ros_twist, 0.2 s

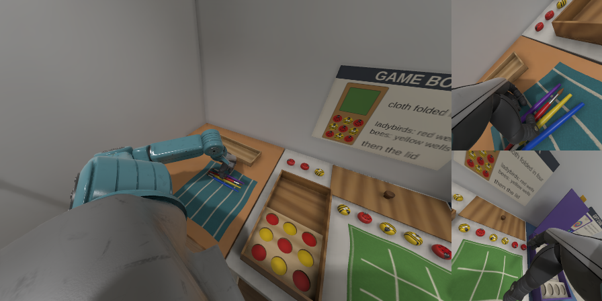R 571 -101 207, 0 0 -100, 100 0 0, 96, tips 15 -12 123, 21 106 124, 4 106 125. L 373 463 8, -16 -7 -99, -89 -43 17, 12, tips 18 -28 107, 17 -66 108, 6 -44 74. Base. Head 60 38. Camera 140 74 504, 39 68 -62, 86 -50 0

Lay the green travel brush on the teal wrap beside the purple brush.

right_twist: {linear: {x: 0.000, y: 0.000, z: 0.000}, angular: {x: 0.00, y: 0.00, z: 0.00}}
right_gripper: {position: 0.096}
right_thumb: {thumb_x: 0.000, thumb_y: 0.000, thumb_z: 0.000}
right_index: {index_x: 0.000, index_y: 0.000, index_z: 0.000}
right_middle: {middle_x: 0.000, middle_y: 0.000, middle_z: 0.000}
left_twist: {linear: {x: -0.004, y: 0.003, z: 0.070}, angular: {x: 0.00, y: 0.00, z: 0.00}}
left_gripper: {position: 0.013}
left_thumb: {thumb_x: 0.000, thumb_y: 0.000, thumb_z: 0.000}
left_index: {index_x: 0.000, index_y: 0.000, index_z: 0.000}
left_middle: {middle_x: 0.000, middle_y: 0.000, middle_z: 0.000}
cmd_vel: {linear: {x: 0.000, y: 0.000}, angular: {z: 0.00}}
head: {pan: 0.00, tilt: 0.00}
